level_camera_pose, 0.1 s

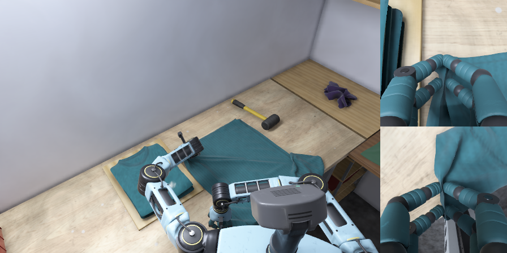R 68 1120 553, 0 100 0, 100 0 -5, 0, tips 18 -9 129, 19 7 129, -19 8 129, -19 -6 129. L -94 1133 957, -30 79 54, 85 -4 53, 0, tips 19 4 131, 19 -5 132, -19 -8 130, -19 10 130. Base. Camera 2049, -3 71 71, 100 5 0
R517780388500600500600500495000t500500500i500500500m500500500r500500500 L476783489470579554585496553000t500500500i500500500m500500500r500500500 B500500500

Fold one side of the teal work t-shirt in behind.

Rt500518490i500472482m500470480r500528481 L476781489t500475484i500536473m500532478r500468478
